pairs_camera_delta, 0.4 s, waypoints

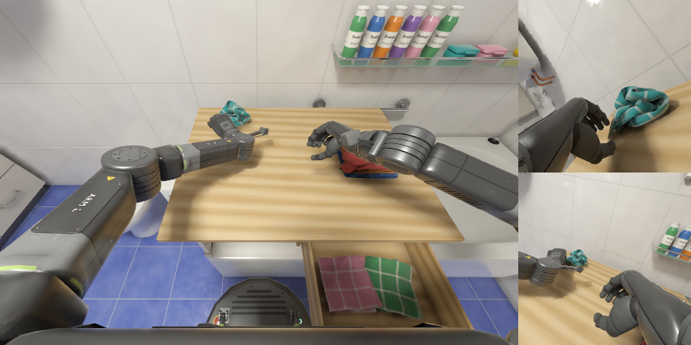R 153 -64 536, -45 38 81, -7 -92 39, 28, tips 15 26 124, 21 68 125, 4 69 125, -13 69 122, -27 71 110. L -146 -179 775, -32 0 95, 43 89 14, 28, tips 15 -25 125, 21 -68 125, 4 -68 125, -13 -69 122, -28 -71 109. Base. Head 0 50. Camera 1366, 0 -61 -80

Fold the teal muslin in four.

R: position x=+0 y=+0 z=+0 thumb thumb_x=+0 thumb_y=+0 thumb_z=+0 index index_x=+0 index_y=+0 index_z=+0 middle middle_x=+0 middle_y=+0 middle_z=+0 ring ring_x=+0 ring_y=+0 ring_z=+0 little little_x=+0 little_y=+0 little_z=+0 | L: position x=-36 y=-22 z=+36 rotation rx=+2.6 ry=+6.1 rz=-13.9 grip=+1 thumb thumb_x=+0 thumb_y=+2 thumb_z=+0 index index_x=+0 index_y=+0 index_z=+0 middle middle_x=+0 middle_y=+0 middle_z=+0 ring ring_x=+0 ring_y=+0 ring_z=+0 little little_x=+0 little_y=+0 little_z=+0 | base forward=+0 left=+0 turn_left=+0.0
